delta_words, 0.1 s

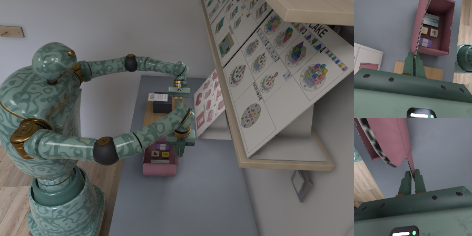R 54 801 767, -2 100 6, 100 1 2, 10. L 51 825 1085, -2 80 -60, -100 -2 1, 2. Base. Camera 993, 4 62 78, 100 -6 0

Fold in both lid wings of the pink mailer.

R left 1 tipaway 0 close 10 L tipaway 0 close 2
